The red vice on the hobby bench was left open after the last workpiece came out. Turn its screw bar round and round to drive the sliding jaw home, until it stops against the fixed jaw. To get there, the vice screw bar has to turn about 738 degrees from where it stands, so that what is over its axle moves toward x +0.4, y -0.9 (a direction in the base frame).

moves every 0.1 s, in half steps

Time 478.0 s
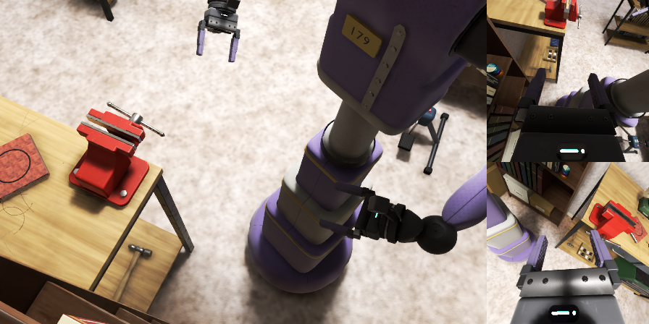C565 R491690400487548413410457490068e541635428 L547686312416536540541495591068e624643326

R502498498 L502500498
E497490
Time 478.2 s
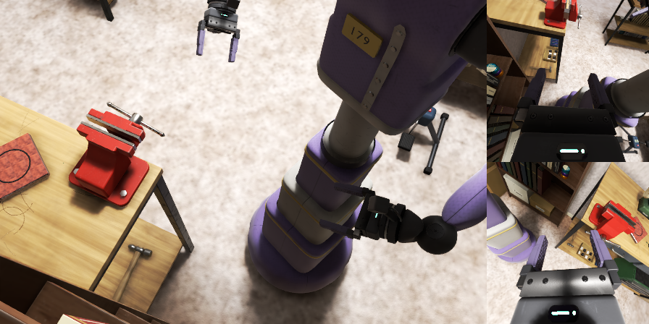C565 R491690400487548413410457490068e541635428 L547686312416536540541495591068e624643326

R502500500 E492466
E485437
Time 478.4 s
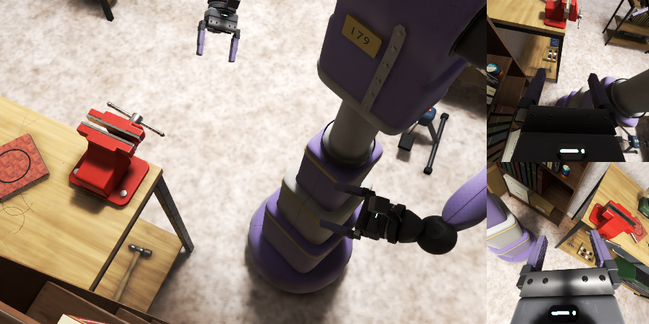C565 R491690400487548413410457490068e541635428 L547686312416536540541495591068e624643326

E480419
E481422
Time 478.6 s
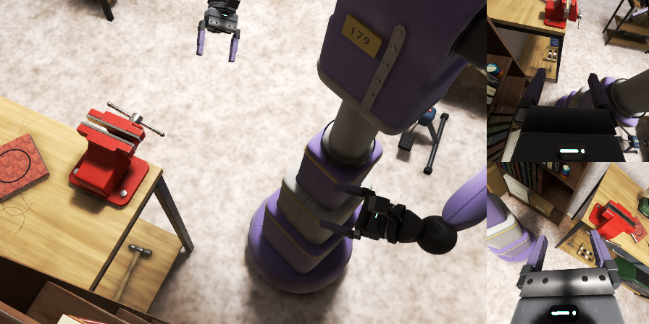C565 R491690400487548413410457490068e541635428 L547686312416536540541495591068e624643326

E487447
hold
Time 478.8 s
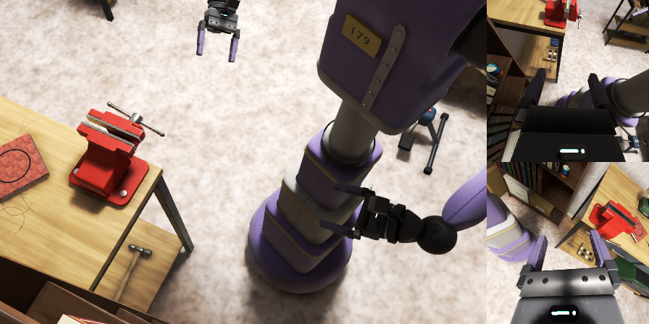C565 R491690400487548413410457490068e541635428 L547686312416536540541495591068e624643326

hold
hold
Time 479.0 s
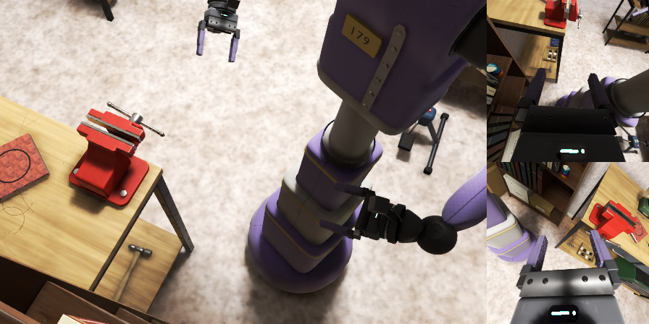C565 R491690400487548413410457490068e541635428 L547686312416536540541495591068e624643326

hold
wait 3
R501502498 L502502499
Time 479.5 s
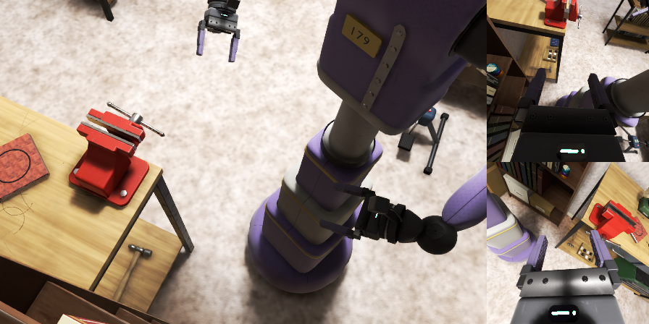C565 R491690400487548413410457490068e541635428 L547686312416536540541495591068e624643326

R501510498e501514498 L502510499e501510498
R502518499e503526497 L502520499e503520497
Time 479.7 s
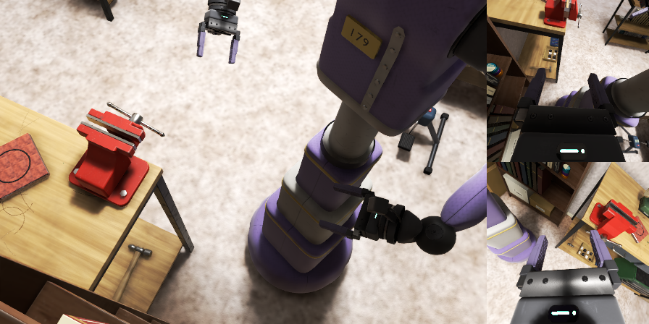C565 R491692400487548413410457490068e541636428 L547687312416536540541495591068e624644326

R502526499e503532497 L501528498e503528497
R499532498e501538498 L501534498e501534498
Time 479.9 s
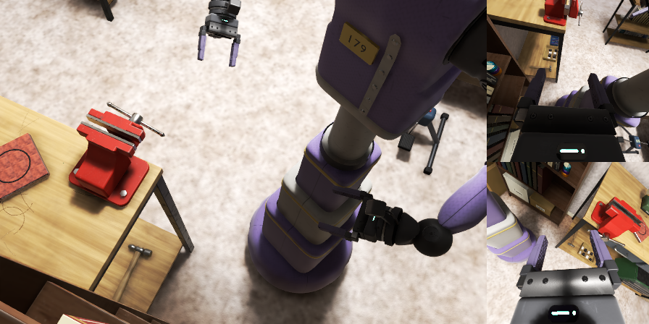C565 R491696400487548413410458490068e541640428 L547691312416536540541495591068e624647325

R499540498e499544496 L500540500e501540498
R502548499e498548492 L500548500e499542496
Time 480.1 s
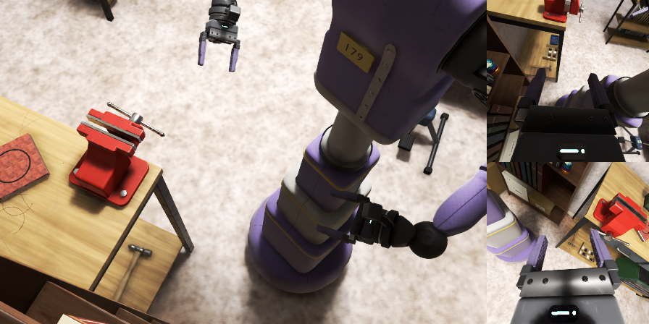C565 R491701400487548413410457490068e541644427 L547696312416536540541495591068e624652325

R502552499e495548491 L501552498e497542497
R501546498e497544495 L501546498e499540498
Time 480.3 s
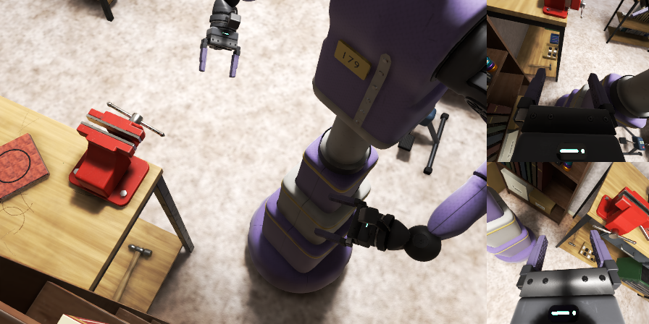C565 R491706400487548413410457490068e540650426 L547702312416536540541495591068e624656325

R501538498e499540498 L502538499e501538498
R502538499e501540498 L502538499e501538498
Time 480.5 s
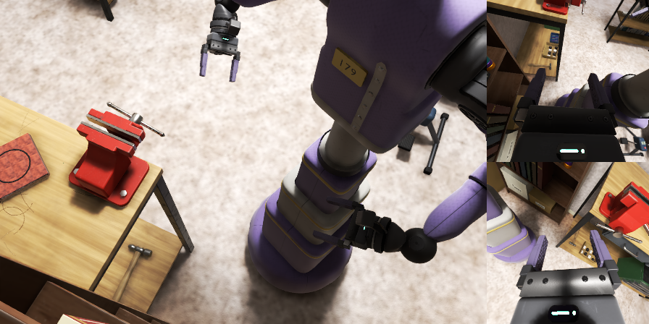C565 R491711400487548413410457490068e540654426 L547706312416536540541495591068e624660324

R502540499e499542498 L502540499e499540498
R500538500e502540499 L501538498e502540499
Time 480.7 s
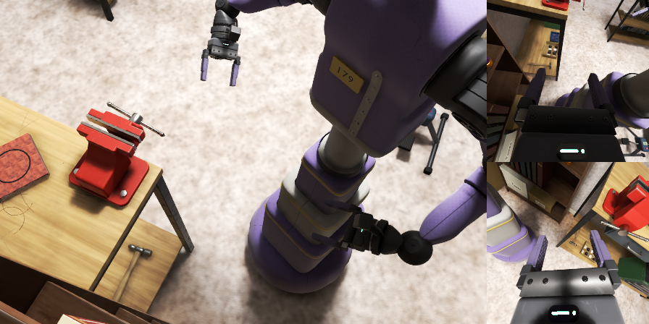C565 R491715400487548413410457490068e540659426 L547710312416536540541495591068e624665324

R500538500e502542499 L501540498e501540498
R502540499e501544498 L502542499e499540498
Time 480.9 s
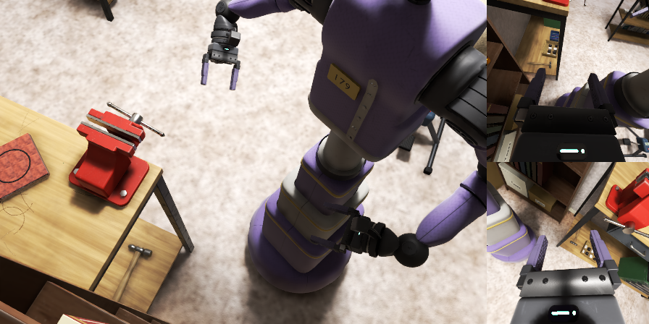C565 R491720400487548413410457490068e540664425 L547715312416536540541495591068e624669324

R502540499e501542498 L502540499e499540498
R502540499e499542498 L502542499e499540498
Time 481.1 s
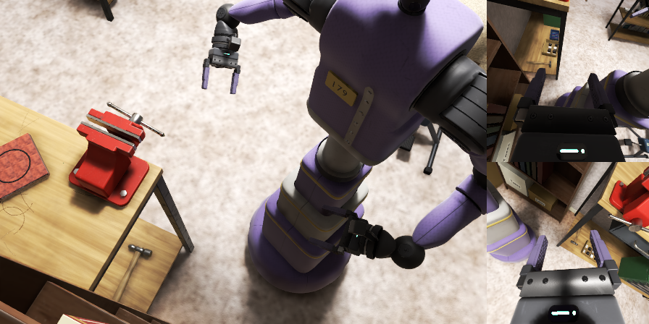C565 R491724400487548413410457490068e540668425 L547720312416536540541495591068e624674324

R501540498e499542498 L502540499e499540498
R501538498e501540498 L499538498e501538498
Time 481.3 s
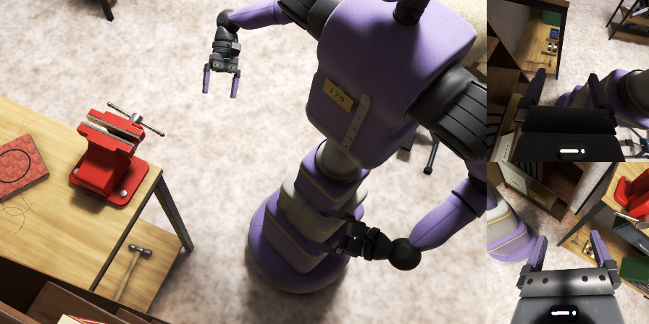C565 R491729400487548413410457490068e540673425 L547724312416536540541495591068e624678324

R500540500e499540498 L501540498e499540498
R500538500e499540498 L502540499e502540499
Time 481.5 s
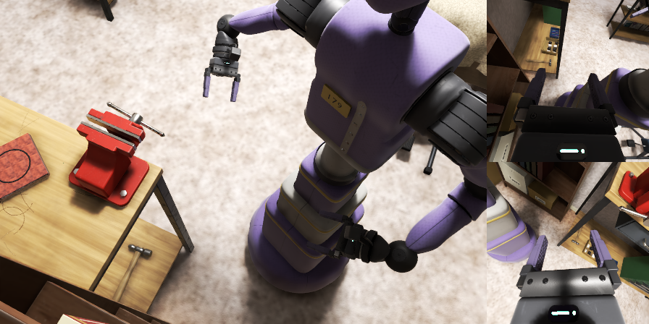C565 R491733400487548413410457490068e540678425 L547729312416536540541495591068e624683324

R502538499e501542498 L502540499e501540498
R502542499e501542498 L502542499e499540498
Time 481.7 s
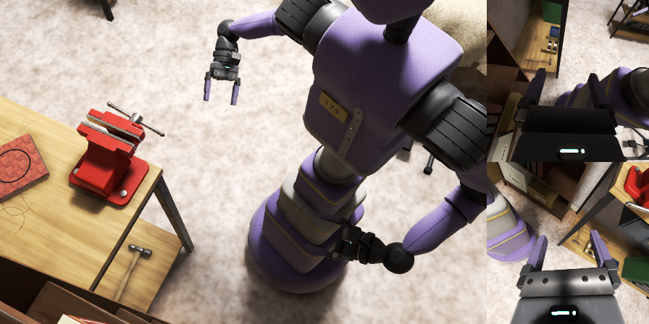C565 R491738400487548413410457490068e540682424 L547733312416536540541495591068e625687323

R502542499e499542496 L502542499e499540498
R500540500e499542496 L500540500e499540498
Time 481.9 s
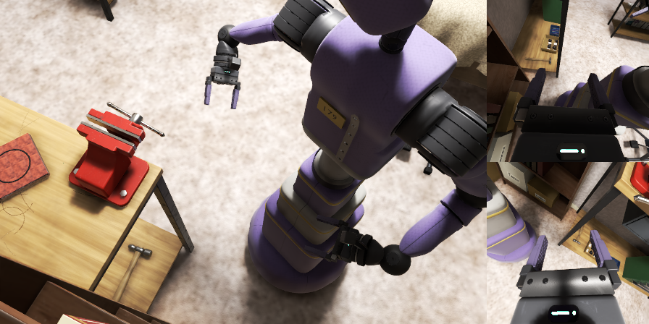C565 R491742400487548413410457490068e540687424 L547737312416536540541495591068e624691323

R500538500e501540498 L500538500e501540498
R501538498e501540498 L502540499e501540498
